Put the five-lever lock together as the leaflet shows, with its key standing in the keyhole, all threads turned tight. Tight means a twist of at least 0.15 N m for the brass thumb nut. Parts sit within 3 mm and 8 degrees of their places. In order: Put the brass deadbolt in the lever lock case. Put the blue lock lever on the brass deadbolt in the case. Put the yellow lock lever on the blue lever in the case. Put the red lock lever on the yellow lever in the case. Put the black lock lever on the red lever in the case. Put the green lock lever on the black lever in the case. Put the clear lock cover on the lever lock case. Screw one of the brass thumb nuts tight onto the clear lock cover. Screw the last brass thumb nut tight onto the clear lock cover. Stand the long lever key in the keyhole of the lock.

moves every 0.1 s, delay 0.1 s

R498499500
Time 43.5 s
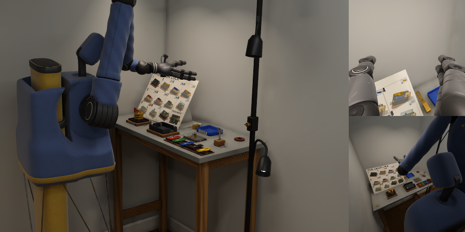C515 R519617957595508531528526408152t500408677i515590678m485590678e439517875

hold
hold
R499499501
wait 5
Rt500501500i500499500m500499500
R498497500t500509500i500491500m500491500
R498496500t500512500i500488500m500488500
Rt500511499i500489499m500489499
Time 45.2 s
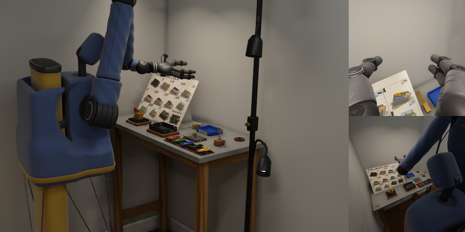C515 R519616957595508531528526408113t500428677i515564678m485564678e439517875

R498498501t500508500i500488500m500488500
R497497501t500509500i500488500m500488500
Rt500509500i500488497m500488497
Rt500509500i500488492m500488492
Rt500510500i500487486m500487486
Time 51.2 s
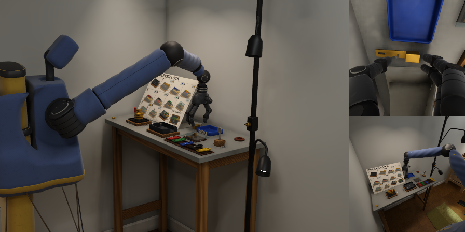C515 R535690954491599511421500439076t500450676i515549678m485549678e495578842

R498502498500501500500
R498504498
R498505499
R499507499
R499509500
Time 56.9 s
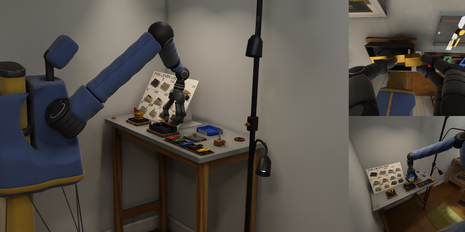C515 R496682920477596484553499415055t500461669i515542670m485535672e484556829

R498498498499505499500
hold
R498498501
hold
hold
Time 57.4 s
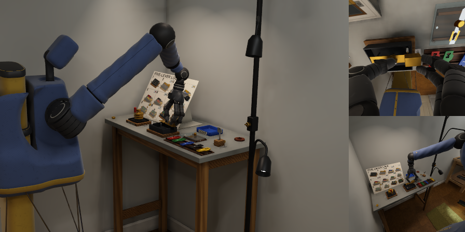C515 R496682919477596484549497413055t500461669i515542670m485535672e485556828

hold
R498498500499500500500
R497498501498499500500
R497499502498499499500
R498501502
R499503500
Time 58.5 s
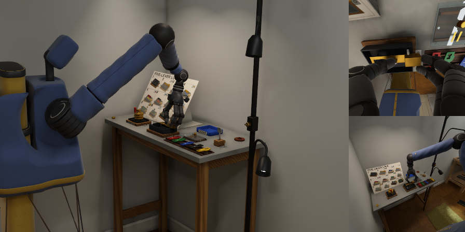C515 R496684919478596482550495414055t500461669i515541670m485535672e484557832

R499501501501500499500
R498502500502500497500
R497504498503500496500
R496504498504500495500
R496506498504500494500t500507498i500488497
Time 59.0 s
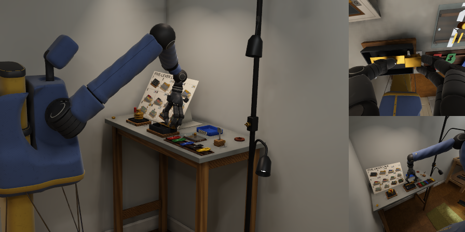C515 R495685919482597485550496414055t500461668i515541669m485536672e486557827

R499498501499500501500i500489497m500501500
R500496501497500504500i500490498
Ri500490497m500498498
hold
hold
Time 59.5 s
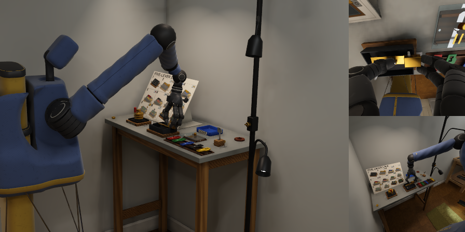C515 R496686920482597485550496414055t500460668i515540668m485535670e486557828

hold
Rt500508497i500491497
R500499500500500501500t500507497m500501500
R499500500501499500500i500492498
R498502499503499497500t500506498m500502500
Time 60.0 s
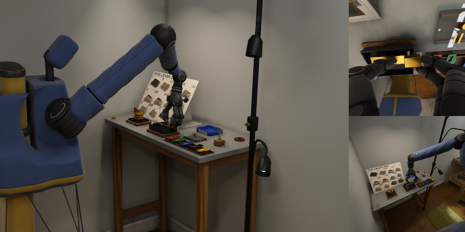C515 R496686920481597485551497414055t500460668i515541668m485535670e486557828

R497503499504500495500t500505499i500493499
R497503499504500495500
R499498501500500500500t500504500i500494499
Rm500501501
Rt500505498i500494498m500501500
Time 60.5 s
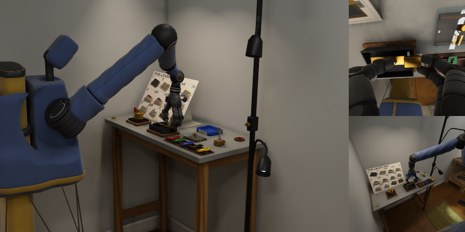C515 R496686920485598489550498414057t500459668i515541668m485536670e487557825

Ri500493498
Rm500500499
hold
hold
R499497500
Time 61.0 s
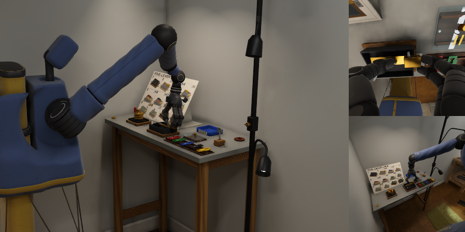C515 R496686920485598488551498414057t500459667i515541668m485537669e487557825

R499496500
R499494501
R499494501
hold
R498497500
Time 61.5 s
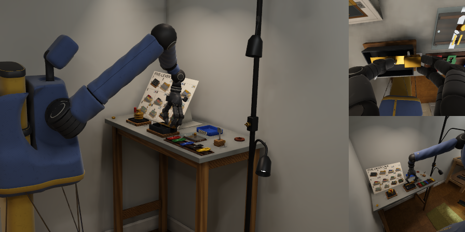C515 R496685920485598489551498414057t500459667i515541668m485536669e486557825

hold
hold
hold
R500498501498500501500
R500498501497499503500
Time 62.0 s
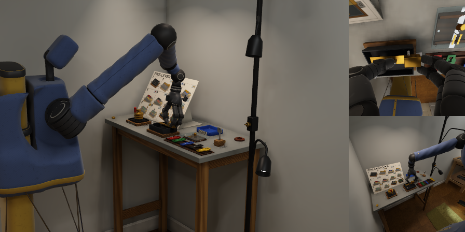C515 R496685919485598488551498414057t500459667i515541668m485536669e486557826

R500499502496499504500
R500500501496499504500
R499501500498500500500
R498502499502500496500
R497503498504500494500
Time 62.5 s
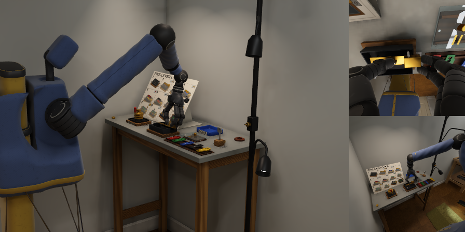C515 R496686920481597483551495414057t500459667i515541668m485536669e485557829

R497503498505500493500
R498504500504500495500
R498504501
R499504501501500499500
R499504501
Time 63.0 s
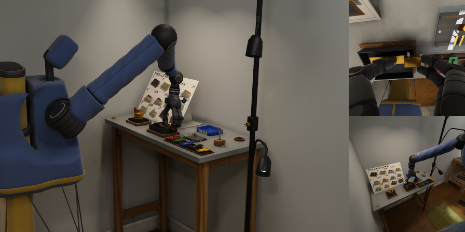C515 R495689919489599490551497414057t500459667i515540667m485537669e487558825

R500504500
R500504501
hold
hold
hold
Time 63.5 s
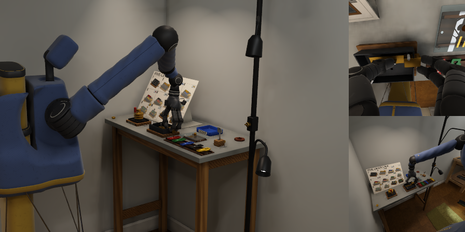C515 R495691919489599490551497414057t500459667i515540667m485537669e488559825

Rt500503499i500496499
R499497501t500501500i500499500
R499495501t500499502i500501502m500501502
R499493501t500499503i500502504m500503504
R499487500t500498505i500501504m500503506
R500480497500499499500t500500502i500494493m500499493
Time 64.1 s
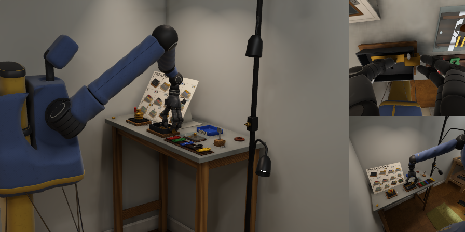C515 R495688919489599490551497414062t500457671i515543671m485540674e487557824

R504475484504499495500t500509494i500487489m500492487
R509476468509499491500t500514487i500488491m500492488
R513484456513498486500t500510489i500490496m500492494e499486426
R514493455515497482500m500492498e498491422
R514499454512496484500t500501498i500495499m500494499e499499428
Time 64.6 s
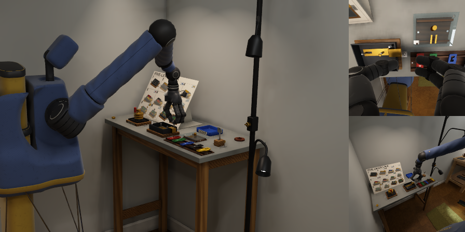C515 R503679900512599510555502416034t500470659i515526660m485527660e485550793

R517503450505496490500t500502499e499505439
R520506450498496499500t500501501i500499500m500499500e508517452
R521509452491496509500t500502499i500496499m500496499e525535466
R520512457488497513500t500503500i500499500m500499500e528537479
R515515465490498511500t500503499i500498500m500498500e518525489
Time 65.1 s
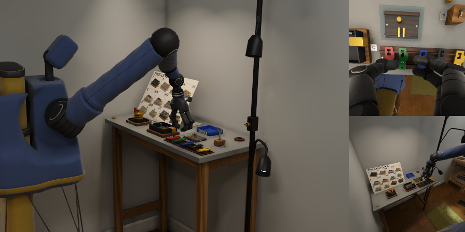C515 R513683876506600505560500420028t500472658i515523660m485523660e492561769

R509512476494499507500t500502500i500501500m500501500e510516493
R504509485e509515493
R502507492e508513495
Re505507499
R499500500
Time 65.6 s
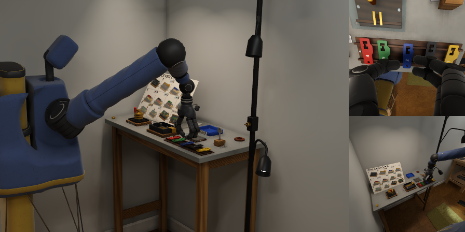C515 R516689868500600500561500421028t500474658i515524660m485524660e496567765

hold
hold
R499505500
R499512499500501500500
R499515499
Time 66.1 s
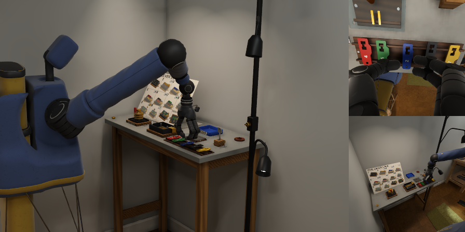C515 R516692868500600500560500420028t500474658i515524660m485524660e497569765

R499513500
R499509500
R499504500
hold
hold
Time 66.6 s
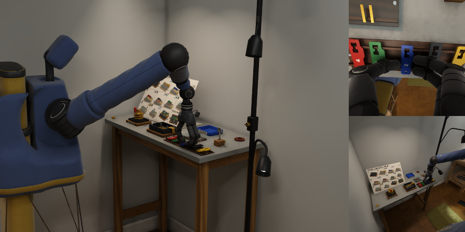C515 R517696867500600500560500420028t500474658i515524660m485524660e499571766

Rt500504500i500496500m500496500
Rt500510500i500495500m500495500
R499499501t500505500
Rt500498500i500499500m500495500
Rt500499499m500500501
R498499500t500502499i500498499m500499500
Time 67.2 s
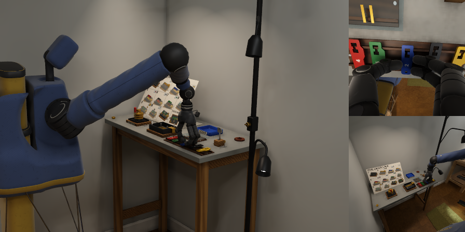C515 R517696868500600500560500420020t500477659i515521660m485518660e499571766

R498499500t500505498i500496498m500498498
Rt500506498i500495498m500497498
hold
hold
Rt500506497i500494498
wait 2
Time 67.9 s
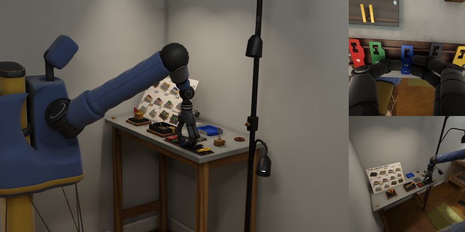C515 R516696867500600500560500420020t500478659i515521660m485519660e499571766

R497492502500501500500
R493483506501503499500
R484477518504510494500e493489501
R475475528508518489500e492488502
R472479534514524486500e494492499
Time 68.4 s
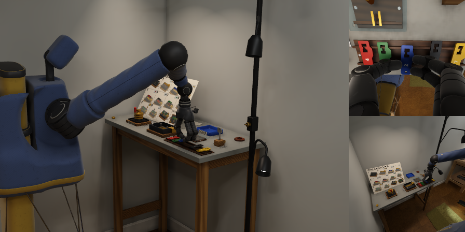C515 R511688874509599505548500412020t500478659i515521661m485519660e496567766

R472484535520526485500e498498497
R473488535523527488500e509513501
R475491535524527492500e513515510
R477493538521529499500e509505525
R475493543518532508500e504497537
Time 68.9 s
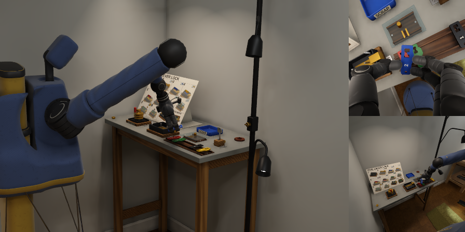C515 R499682892535589528506528404020t500478659i515521661m485519660e498567773

R474494547512533515500e502495548
R476496548504533521500e500494557
R481499547496531523500e495492564
R485502546491529521500e494497570
R489506542490524516500e497507565
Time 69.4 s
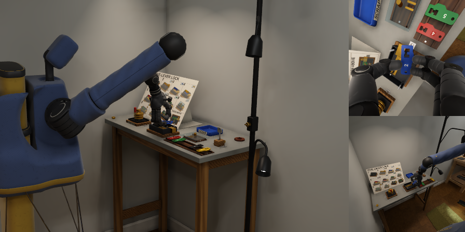C515 R487681917521596517441526423020t500478659i515521661m485519660e495563807

R494510536493518510500e499513553
R499511525497512505500e501513535
R502510514499506502500
R503506507500502500500
hold
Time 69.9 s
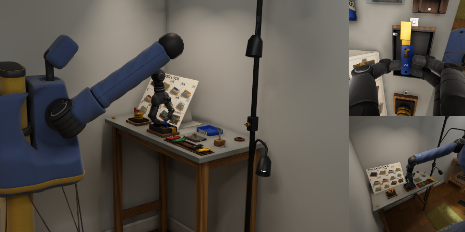C515 R486687931509600503421509439020t500478659i515521661m485519660e495568825

hold
R498499501
hold
hold
R500499500
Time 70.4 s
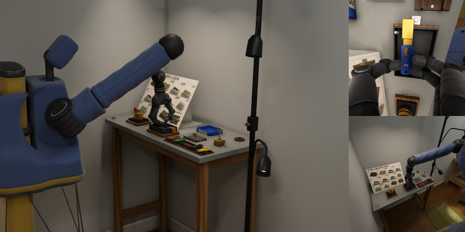C515 R486687931510599503421510439020t500478659i515521661m485519660e495568825

hold
R500500500
R499502501
R499502501
R499502500
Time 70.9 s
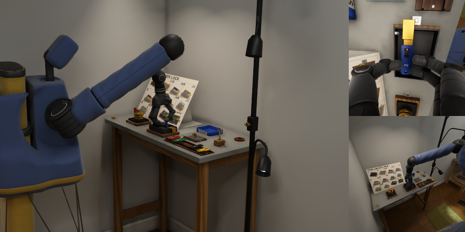C515 R486688931510599503421510439020t500478659i515521661m485519660e495568825

R499502500
R499502500
hold
hold
Ri500494497m500498500
hold
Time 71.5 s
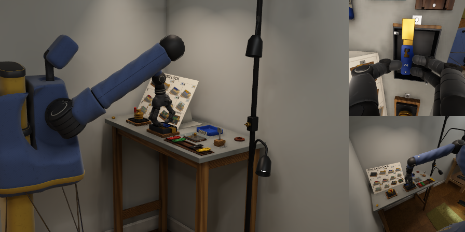C515 R486689931510599504421510439020t500478659i515521661m485519660e496569825

Rt500504498i500495498
Rt500501499i500498499m500499499
R499496500t500499500i500501500m500501500
R499489500t500498500i500502500m500503500
R500481496500499499500t500499500i500501500m500501500
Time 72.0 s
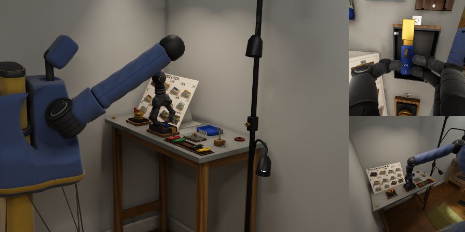C515 R487687931510599504421510439022t500476659i515522661m485520660e495568825

R507477482502494496500t500494500i500506500m500507500
R515478467506488493500t500495500i500505500e501487448
R521483457510483487500e503489429
R522489454512480481500e500491423
R520494454511479475500i500500499e496493426
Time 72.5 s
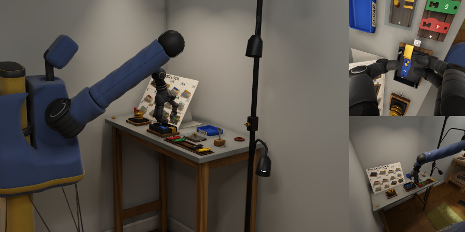C515 R496678914526594521442533425032t500472659i515527661m485526660e495561795

R520496455509479471500e497501431
R522498453503478470500e499509437
R524500449496478471500e500514442
R526501449486478478500e499516444
R527500450478479486500e496514449
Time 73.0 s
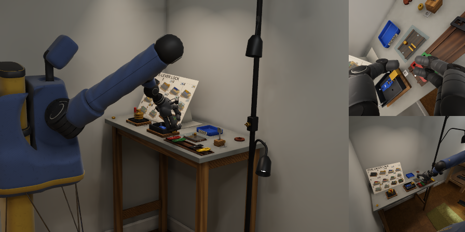C515 R510677888554574540500547412033t500471659i515527660m485526660e493565762

R527501454473479497500e494512455
R525502458471480507500e494508467
R526503460472481514500e495506479
R526503461474480519500e498504491
R526505461478480521500
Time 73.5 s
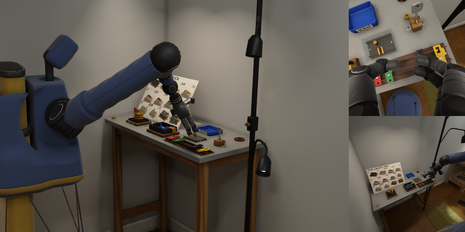C515 R524680863531594517535505407033t500471659i515527660m485526660e490569745

R526508460482481522500
R523511463486484519500
R518512469491488513500e506505506
R512510478496492506500e503504501
R507508486498496502500
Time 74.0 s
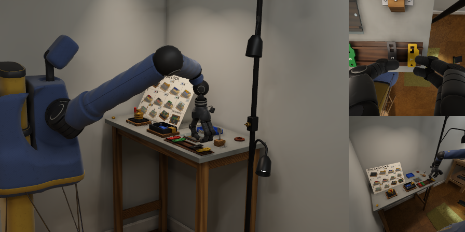C515 R536687844500600501560501420033t500471659i515527660m485526660e492572745

R503505493
R500502498499500500500
hold
hold
hold
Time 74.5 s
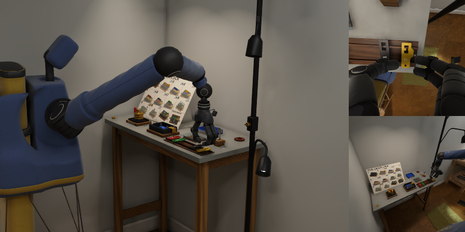C515 R536688843500600500560500420033t500471659i515527660m485526660e493572745

hold
hold
R500498501
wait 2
R498500501
R499506500
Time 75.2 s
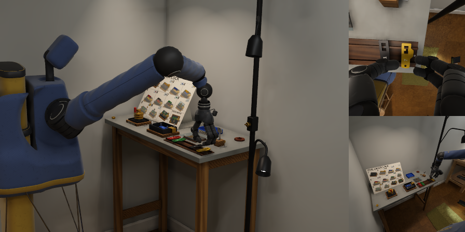C515 R536688843500600500560500420033t500471659i515527660m485526660e493572746

R499512500
R500514500
R500513500
R499509500
R498505501
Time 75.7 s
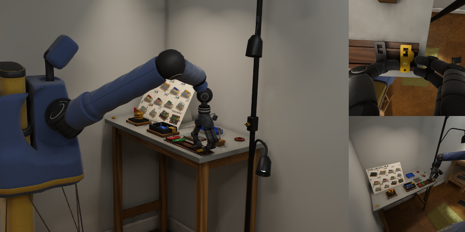C515 R537695843500600500560500420033t500471659i515527660m485526660e496576746

hold
hold
Rt500505500i500496500m500496500
Rt500513500i500488500m500488500
Rt500508500i500492500m500492500
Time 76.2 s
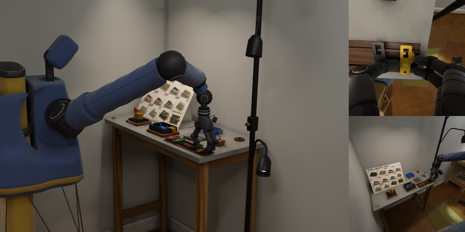C515 R537696843500600500560500420023t500476660i515524661m485520660e496576746

R499499500t500500498i500499499m500500499
Rt500501496i500497497m500503499
Rt500503496i500496497m500501499
Ri500497498m500500499
Rt500506498i500495498m500497499
